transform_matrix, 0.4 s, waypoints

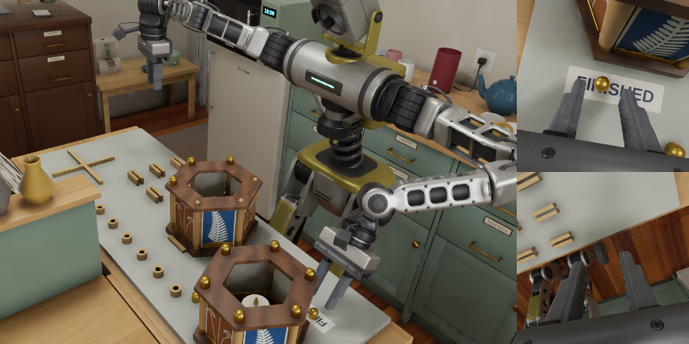R 364 -365 231, 0 0 -100, -18 -98 0, 34. L 433 340 60, 50 0 -86, 0 -100 0, 35. Base. Camera 1009 726 735, -60 -61 -52, -75 66 8
right matrix: 0.984 -0.179 -0.001 0.364 -0.179 -0.984 0.001 -0.365 -0.001 -0.001 -1.000 0.231; gripper: 0.034
left matrix: 0.864 -0.004 0.503 0.433 -0.005 -1.000 -0.001 0.340 0.503 -0.002 -0.864 0.060; gripper: 0.035
base: 0.000 0.000 0.000

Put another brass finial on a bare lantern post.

right matrix: 0.984 -0.176 0.002 0.364 -0.176 -0.984 0.001 -0.365 0.002 -0.002 -1.000 0.232
left matrix: 0.864 -0.005 0.503 0.448 -0.005 -1.000 -0.001 0.340 0.503 -0.001 -0.864 0.033
